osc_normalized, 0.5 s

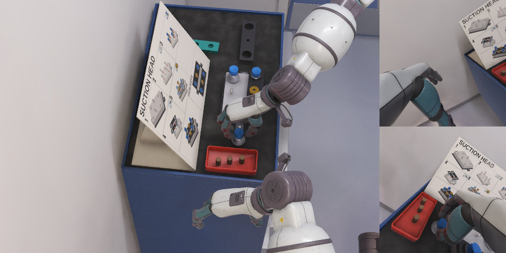R 662 -219 1013, 3 0 -100, 100 -4 3, 33, tips 21 31 153, 34 85 155, 9 85 154. L 683 123 1140, 0 0 -100, -100 0 0, 119, tips 22 14 152, 30 -130 154, 6 -130 154. Base. Camera 709 729 2489, 6 -54 -84, -100 -8 -2

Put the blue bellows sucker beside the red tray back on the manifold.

[0.000, 0.001, -0.116, 0.000, 0.000, 0.000, 0.69, 0.007, 0.047, -0.011, -0.005, -0.038, -0.005, -0.006, -0.027, -0.005, 0.000, 0.000, 0.000, 0.000, 0.000, 0.000, -1.00, 0.000, 0.000, 0.000, 0.000, 0.000, 0.000, 0.000, 0.000, 0.000, 0.000, 0.000, 0.000]
